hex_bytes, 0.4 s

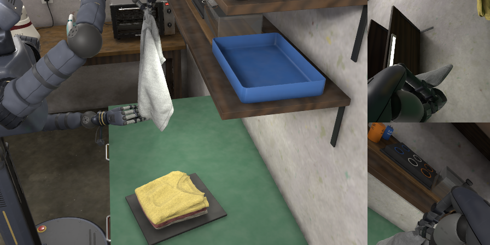R -133 429 1343, 30 95 6, 93 -31 22, 0, tips 15 37 125, 21 49 125, 7 49 126, -13 47 122, -28 49 109. L -193 873 1330, 92 8 39, -38 46 81, 0, tips 16 -40 124, 23 -51 126, 3 -46 125, -13 -47 122, -28 -48 109. Base. Camera 1856, -1 56 83, 100 2 0

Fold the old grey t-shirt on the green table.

7DB7F580E800800800FFF80080080080080080080080080080080080080080080075C891824961A8F796FFF800800800800800800800800800800800800800800800800800800
